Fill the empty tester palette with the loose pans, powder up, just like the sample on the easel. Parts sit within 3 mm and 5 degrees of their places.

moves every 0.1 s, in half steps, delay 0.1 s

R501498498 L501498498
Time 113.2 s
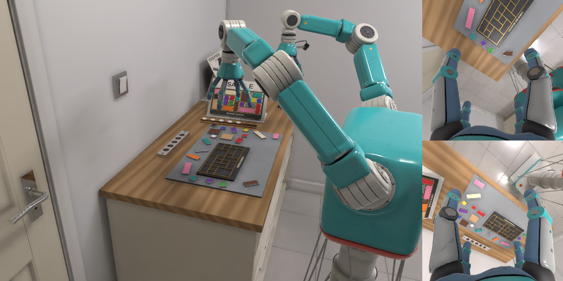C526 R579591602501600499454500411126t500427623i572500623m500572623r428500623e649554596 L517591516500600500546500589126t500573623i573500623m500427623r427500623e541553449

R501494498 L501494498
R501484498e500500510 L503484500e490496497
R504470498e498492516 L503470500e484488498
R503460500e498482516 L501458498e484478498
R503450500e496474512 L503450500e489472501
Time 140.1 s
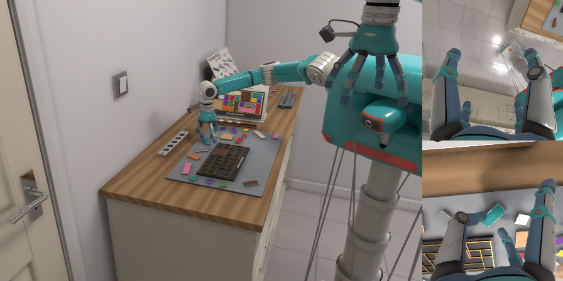C526 R499664605500600502592499539031t500478623i591500613m500522623r404500608e568595620 L576550410500600500431500572126t500573623i573500623m500427623r427500623e643523406

R502518501
R502510501i504500497
R500506500
Rt500505500i506500495m500495500
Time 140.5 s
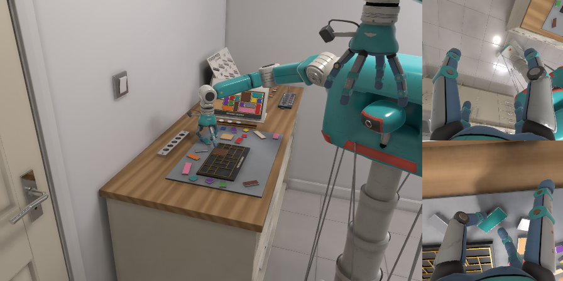C526 R499669605500600502592499540031t500478623i590500614m500522623r404500608e568597619 L576550410500600500431500572126t500573623i573500623m500427623r427500623e643523406

hold
R502498501t500505500m500495500
Rt500505500m500495500
Rt500505500m500495500
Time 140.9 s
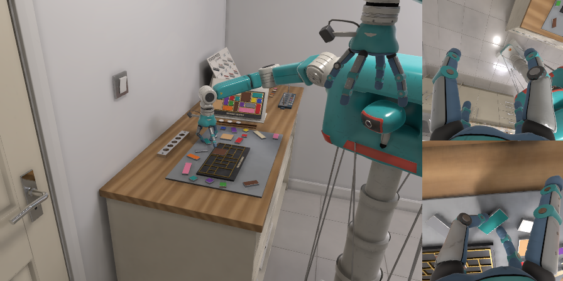C526 R499669605500600502592499540022t500482623i596500609m500518623r404500608e568598619 L576550410500600500431500572126t500573623i573500623m500427623r427500623e643523406

Rt500502499m500496498r500500501
Rt500505497i498500501m500491495r503500503
Ri496500503r505500504
Rt500506497i495500504m500492496r505500505
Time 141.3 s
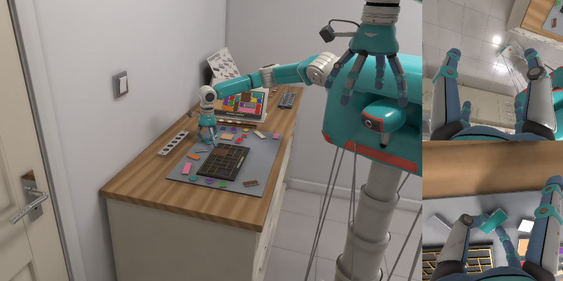C526 R499669605500600502592499540017t500484623i595500609m500515623r404500609e568598619 L576550410500600500431500572126t500573623i573500623m500427623r427500623e643523406

Rt500504498i495500504m500492497r504500503
R500496500t500505498i495500504m500491496r503500502
R502490501t500506498i495500504m500490496r504500503
R500478500i494500504r506500504e503496502
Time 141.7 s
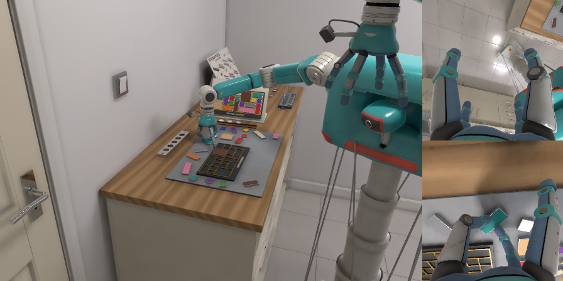C526 R499669605500600502592499540013t500487622i590500614m500513622r411500614e568597619 L576550410500600500431500572126t500573623i573500623m500427623r427500623e643523406

R500466500
R504460498500504500500i495500503
R509462492500512500500i495500503r504500502
R519474482500524500500i495500503m500491495
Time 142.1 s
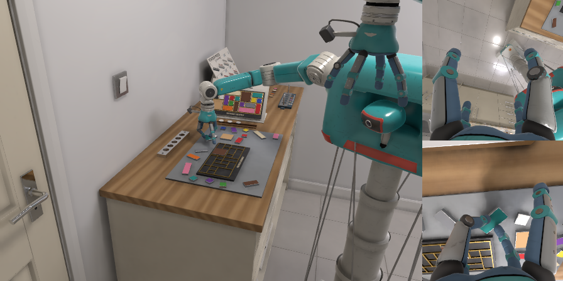C526 R500663605500600502592499539013t500486623i584500618m500513622r416500618e569595620 L576550410500600500431500572126t500573623i573500623m500427623r427500623e643523406

R531486471500538500500r504500502
R538494461500550500500r504500502
R546498455500560500500
R546500455499558502500e528524504
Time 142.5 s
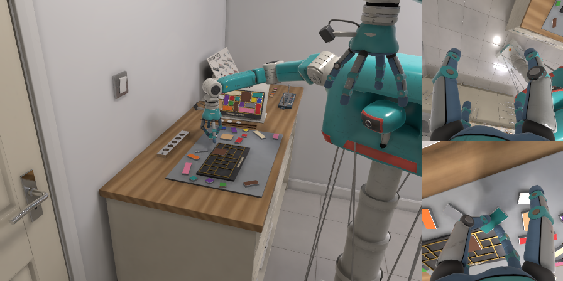C526 R505660599500600502599499514013t500486623i579500620m500513622r421500620e573594622 L576550410500600500431500572126t500573623i573500623m500427623r427500623e643523406

R538502461499550502500i499500500r503500501
R528508471498538499500
R516512482498522499500
R509510492500510500500i497500501
